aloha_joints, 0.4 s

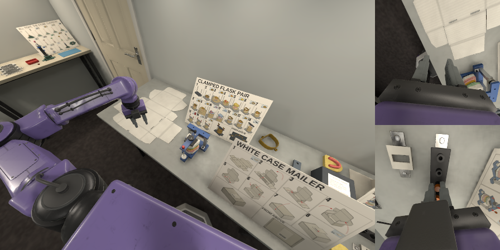R joints 124 92 33 66 -58 -81 -96, 356 -702 33, 0 0 -100, 100 4 0, 14. L joints 79 91 103 120 -52 -112 -68, 401 400 181, 0 0 -100, 72 -69 0, 39. Torso joints 813. Base. Head 22 52. Camera 120 29 672, 57 24 -79, 38 -92 0
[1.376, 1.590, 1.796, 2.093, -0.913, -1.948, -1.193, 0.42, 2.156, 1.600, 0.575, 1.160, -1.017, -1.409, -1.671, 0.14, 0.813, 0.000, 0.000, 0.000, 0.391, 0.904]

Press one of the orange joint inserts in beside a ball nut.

[1.376, 1.590, 1.796, 2.092, -0.913, -1.947, -1.194, 0.42, 2.249, 1.688, 0.761, 1.249, -1.083, -1.704, -1.553, 0.00, 0.813, 0.000, 0.000, 0.000, 0.389, 0.904]
